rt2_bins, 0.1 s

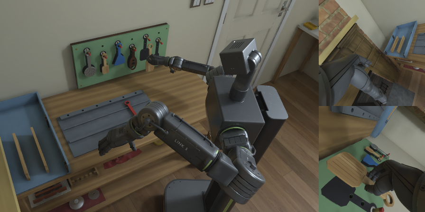R 382 -666 215, 50 -85 -14, 86 51 0, 14, tips 13 25 105, 20 51 106, 5 51 105, -8 36 47, -18 35 43. L 505 290 547, 0 0 -100, -100 0 0, 81, tips 13 10 103, 18 -89 104, 3 -90 105, -11 -90 102, -24 -88 86. Base. Camera 458 805 1276, -9 -70 -71, -99 2 10

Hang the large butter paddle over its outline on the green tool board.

0 129 124 129 124 126 128 255 129 128 128 128 128 128 128 128 128 128 129 127 128 128 128 128 128 128 128 128 128 0 128 128 128 128 128 128 128 128 128 128 128 128 128 128 128 128 128 128
